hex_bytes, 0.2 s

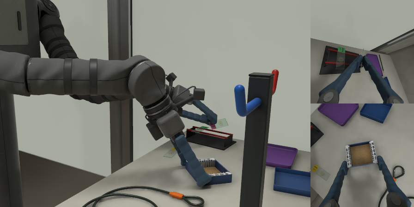R 94 294 662, 49 87 11, 23 0 -97, 97. L 177 236 893, 86 46 23, 49 -58 -65, 0. Camera 317, 0 21 98, 100 -1 0

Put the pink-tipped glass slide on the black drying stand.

8008008008008008004218077FB804800800800FFF
